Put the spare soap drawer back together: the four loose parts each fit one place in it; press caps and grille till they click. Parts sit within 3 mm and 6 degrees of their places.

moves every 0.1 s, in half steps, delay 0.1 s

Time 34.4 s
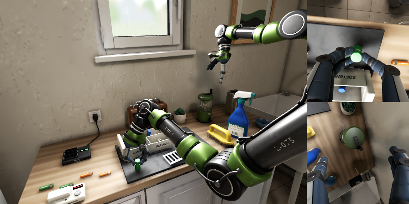C520 R591549498483592534484463592126t500425646i512574647m488574647e638490418 L476619393500600500407500462012t500514644i512484646m488485646e546582334

L504474500t500474486i500524489
L506452506
L513430515
L526420532
L540422556
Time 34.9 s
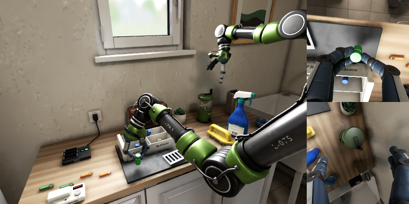C520 R591549498483592534484463592126t500425646i512574647m488574647e638490418 L477609396500600500407500462012t500513643i512484646m488485646e545580337

L555436577
L566456592
L573474601
L575488605
L573496603
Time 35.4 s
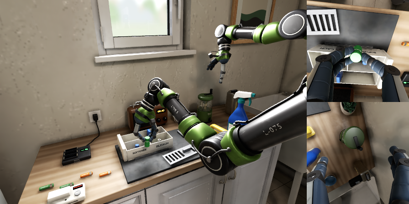C520 R591549498483592534484463592126t500425646i512574647m488574647e638490417 L488601412500600500407500462012t500513643i512484646m488485646e546575347

L571500598
L560504582
L546508563
L531508540
Lt500475487i500525488
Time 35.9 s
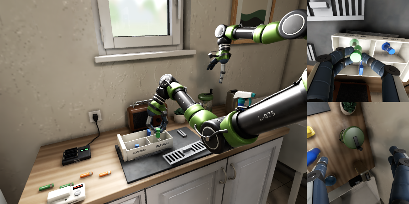C520 R591549498483592534484463592126t500425646i512574647m488574647e638490417 L501602431500600500407500462012t500513643i512484646m488485646e550567359

L508502505
L502500500
hold
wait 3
L498508498501500492500
L496516496503500484500
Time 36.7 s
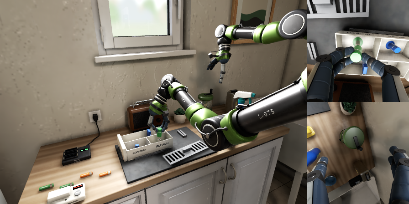C520 R591549498483592534484463592126t500425646i512574647m488574647e638490417 L501603432500600500407500462012t500513643i512484646m488486646e550566360

L494524496503500484500
L496526498501500488500
L500526498
L500526498
L502532498
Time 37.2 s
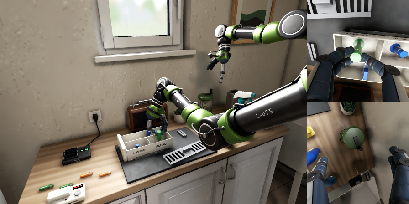C520 R591549498483592534484463592126t500425646i512574647m488574647e638490417 L501607432509600501408508462012t500513643i512484646m488486646e547565360

L502538498
L502542498t500476488i500525487
L502540498
L502536498
L502530498
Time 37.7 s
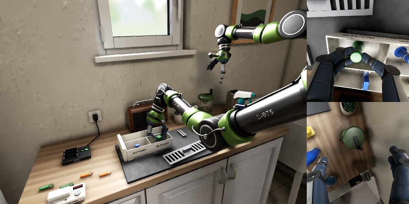C520 R591549498483592534484463592126t500425646i512574647m488574647e638490417 L501616432509600501408509462012t500514644i512485646m488486646e548566359

L502526498
L502526496
L502532496
L502538496t500473485i500522490
hold
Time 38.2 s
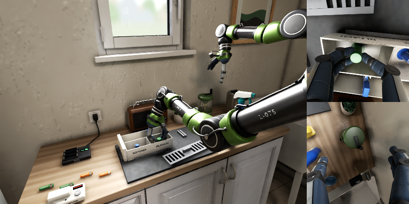C520 R592549498483592534484463592126t500425646i512574647m488574647e638490418 L500618432509600502408508462011t500514643i512484645m488486645e548566359

hold
L504518496
L504508496
L504506496
hold
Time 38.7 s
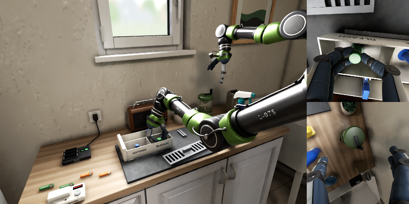C520 R592549498483592534484463592126t500425646i512574647m488574647e638490418 L500619432509600501408509462011t500512642i512482645m488486645e547566359

hold
hold
hold
hold
L506502496500500500500
L506496496
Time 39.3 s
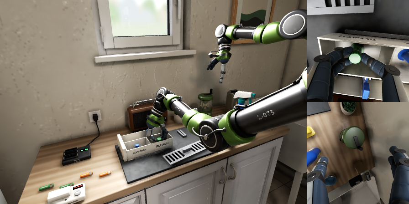C520 R592549498483592534484463592126t500425646i512574647m488574647e638490418 L500619432509600501408509462011t500512642i512482646m488486645e548566359

L504494496
L504492496
hold
Lt500480491i500521492m500517493
Lt500482492i500519493m500515494
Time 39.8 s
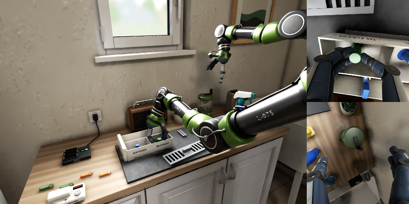C520 R591549499483592534484463592126t500425646i512574647m488574647e638490417 L500619432509600501408509462011t500512642i512482646m488486645e548567358

Lt500479490i500521492m500518493
Lm500518492
hold
L502498498t500489495i500511496m500509496
L502500498t500501500i500501500m500501500
Lt500502500i500499500m500498500
Lt500503500i500497500m500497500
Lt500503500i500496500m500496500
Lt500509501i500492500m500490500
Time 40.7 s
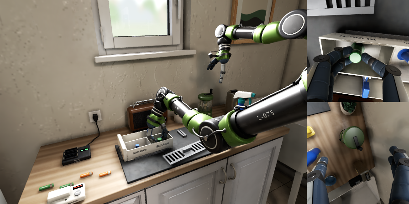C520 R591549498483592534484463592126t500425646i512574647m488574647e638490417 L501619432509600501408509462017t500516643i512480647m488483646e548567359

L502494498t500518502i500483500m500480500
L502484498t500518502i500486500m500482500
L502468498t500513501m500488500
L502450498t500509500
L500444502504496502500t500505500i500499500
